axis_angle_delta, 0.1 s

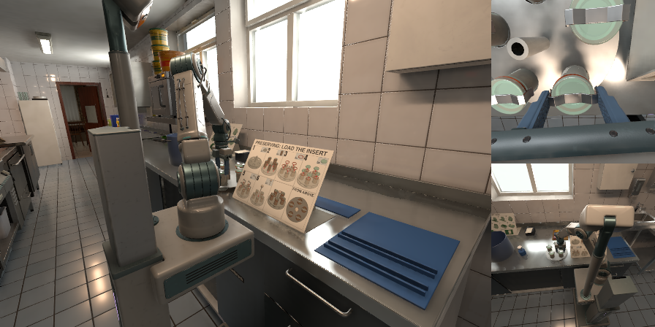R 357 344 108, 0 5 -100, 3 -100 -5, 64. Base. Camera -232 -610 429, 59 76 -25, 79 -62 -3

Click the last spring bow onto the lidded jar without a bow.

position: 0.0 0.1 0.2; rotation: 0.99 0.16 -0.01 0.3; gripper: 5.4
base: 0.0 0.0 0.0
